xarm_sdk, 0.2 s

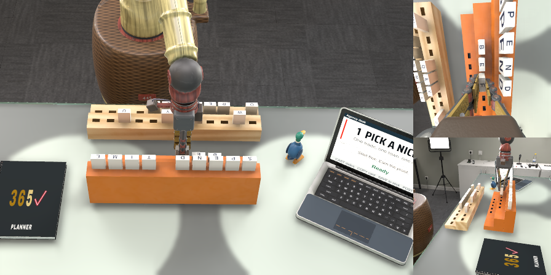R 666 91 149, -1 -1 -100, 100 -6 -1, 15. Camera 1821 -1 1590, -63 9 -77, 8 100 4
arm.set_servo_cartesian([666.4, 90.8, 148.6, -179.7, 0.5, 86.4])
arm.set_gripper_position(96)

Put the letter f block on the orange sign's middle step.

arm.set_servo_cartesian([669.0, 92.3, 140.9, -179.9, 0.3, 86.4])
arm.set_gripper_position(52)
